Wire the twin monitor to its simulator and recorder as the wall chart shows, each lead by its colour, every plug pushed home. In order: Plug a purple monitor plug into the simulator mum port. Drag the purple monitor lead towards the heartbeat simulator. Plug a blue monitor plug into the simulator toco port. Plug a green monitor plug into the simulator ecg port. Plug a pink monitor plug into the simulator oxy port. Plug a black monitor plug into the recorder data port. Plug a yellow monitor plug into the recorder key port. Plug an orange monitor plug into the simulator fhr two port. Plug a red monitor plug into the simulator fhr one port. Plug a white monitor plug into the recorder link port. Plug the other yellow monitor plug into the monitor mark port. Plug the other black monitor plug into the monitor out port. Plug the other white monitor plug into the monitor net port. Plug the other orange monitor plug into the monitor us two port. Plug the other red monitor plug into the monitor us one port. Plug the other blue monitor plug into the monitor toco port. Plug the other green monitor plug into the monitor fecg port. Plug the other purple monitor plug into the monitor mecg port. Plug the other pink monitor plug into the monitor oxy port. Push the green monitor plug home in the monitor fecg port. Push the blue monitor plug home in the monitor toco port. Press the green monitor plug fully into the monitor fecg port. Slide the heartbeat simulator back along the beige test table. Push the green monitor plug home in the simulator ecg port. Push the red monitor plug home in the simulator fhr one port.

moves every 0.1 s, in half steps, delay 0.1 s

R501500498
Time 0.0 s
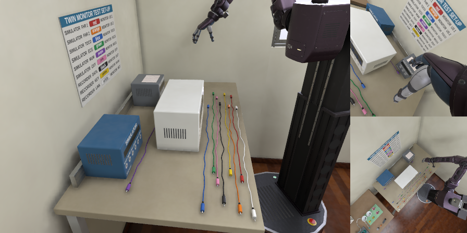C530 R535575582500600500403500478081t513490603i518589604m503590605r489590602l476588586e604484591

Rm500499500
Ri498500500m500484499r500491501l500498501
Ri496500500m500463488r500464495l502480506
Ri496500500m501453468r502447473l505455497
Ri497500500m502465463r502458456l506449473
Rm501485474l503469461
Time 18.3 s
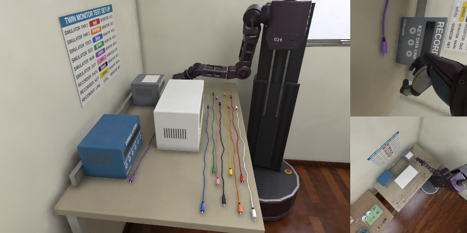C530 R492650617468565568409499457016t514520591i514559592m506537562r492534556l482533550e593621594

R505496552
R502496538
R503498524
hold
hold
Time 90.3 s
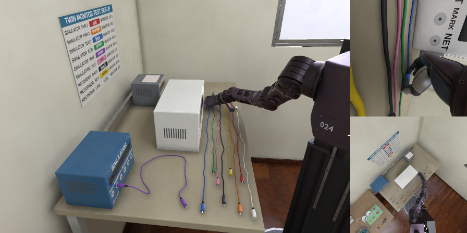C530 R540668566483565574402500478007t514522591i516546592m505536562r492534555l482533550e597617484

Rt502514495i502490493m500500498r500500498l500500498
Rt503521490i504484488m500500497l501500498
Rt503522488i504482487r500500497
R501492498m500500497l501500498
R501476498t504522487r500500498
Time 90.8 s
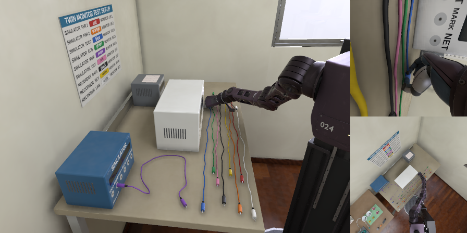C530 R541668566483565574402500478004t513525591i516546592m505537559r492534552l483533548e598617484

R503454492t503521487i504482487m500500497r500500498l500500498
R507436480t503516491i503486491r500500498l500500498
R512434459t502513493i502488493m500500497r500500498
R519448432r500500498l500500498e582498475
R524462421t502515492i502487492m500500498r500501498e573514459
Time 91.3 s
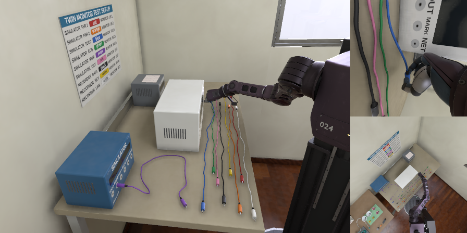C530 R543655559484565574402500478003t513525591i517546592m505537555r492534549l482533545e615613482

R523472426t503517491i502485490m500501498l500501498e560518457
R518482439t504518489i503483488
R512490455t504520488i503482486r500501499
R508492471t504522486i504480484l500501499
R503496485t504518489i504483488
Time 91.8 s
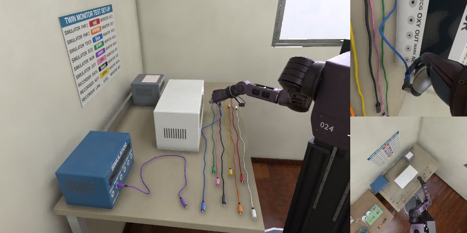C530 R548650545484565574402500478004t513526591i516546592m505538553r492535548l482534543e626617474

Rt503513493i502487492m500501499r499501499
Rt504511494i502489493
Rt503511494
B502504500
B506515500
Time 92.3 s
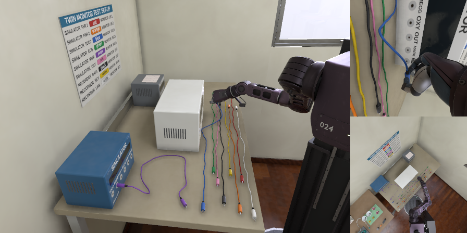C530 R548650545483565574402500478005t514525591i516546592m505539552r491536547l482535542e626617473

B512530500
B516542500
B518547500
B517543500
B513532500
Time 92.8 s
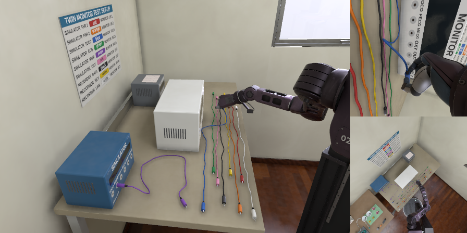C530 R554649523483565574402500478005t514525591i516546592m505539552r491536547l482535542e632617453

B506516500
hold
hold
hold
hold
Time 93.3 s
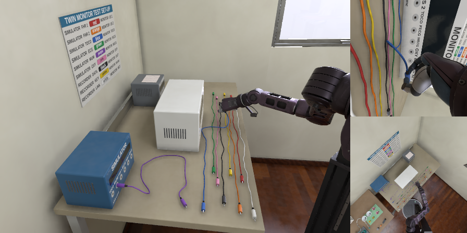C530 R555651520483566574402500478005t514525591i516546592m505539552r491536547l482535542e633617449

hold
hold
hold
hold
hold
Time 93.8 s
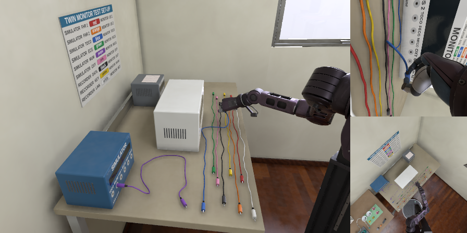C530 R555650520483565574402500478005t514525591i516546592m505539552r491536547l482535542e633617449

R492498477500496500500
R485498455501492498500
R477498432501486498500
R470498418500482497500
R464500399501480496500
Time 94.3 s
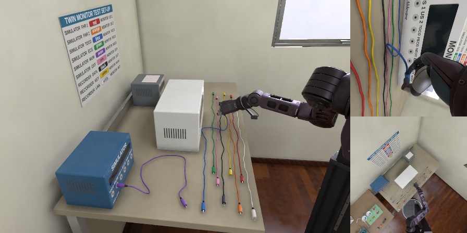C530 R551650508478565572405501470005t514525591i516546592m505539552r491536547l482535542e635619445

R459500385501476496500t502513493i502487491m500499501e503526468
R456500376501474496500t502515492i503485490
R454500374501472496500t502517490i503484488
R453500373501472496500t503519489i503482486
R451500375500474497500t503521488i504481485e481528474
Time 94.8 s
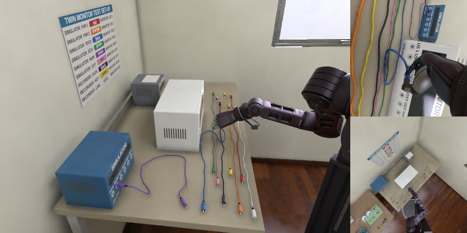C530 R540650477465566567414506449004t513525591i516546592m505538553r491536547l482535542e635625437

R446500376501474498500t504522487i505480484e469532478
R440500381502472497500e457532484
R432500388501472496500t504520488i504481486e442532496
R423500394501472496500t504522486i505480484e429528506
R414498400502472497500t503521488i504482486e419508538
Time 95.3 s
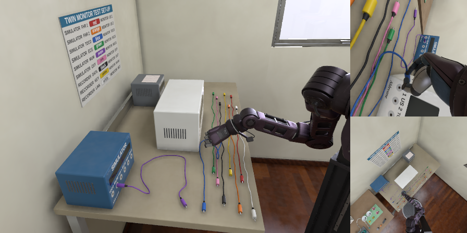C530 R523650446452566558429509431004t514525592i516546592m505538553r491536547l482535542e623634433

R409498404502470497500t504522486i505480484e407494554
R407500410502470497500e395498541
R405502413502472497500e386506515
R399500414502472497500e381504502
R399498414502472497500e379496495
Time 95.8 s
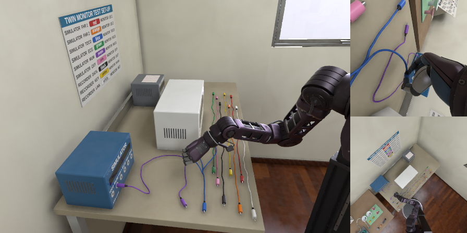C530 R498651423441566546448513415004t515525592i516545592m505538553r491536547l482535542e596635440

R398498415502472497500e380488489
R399500418504472498500e382482483
R399500418504470498500e386476473
R399498418503470500500
R400498419501472498500
